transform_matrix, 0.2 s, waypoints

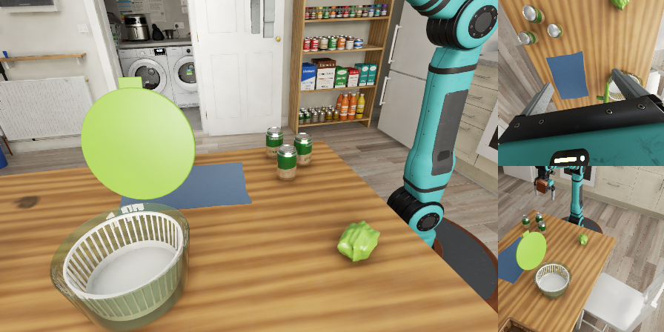R 609 -9 474, 1 0 -100, -1 100 0, 110. Camera 760 659 518, -14 -86 -50, -98 18 -3
matrix: -1.000 -0.011 0.012 0.609 -0.011 1.000 0.003 -0.009 -0.012 0.003 -1.000 0.474; gripper: 0.110

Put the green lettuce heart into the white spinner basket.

matrix: -0.996 -0.064 0.063 0.587 -0.063 0.998 0.024 0.012 -0.064 0.019 -0.998 0.439; gripper: 0.106
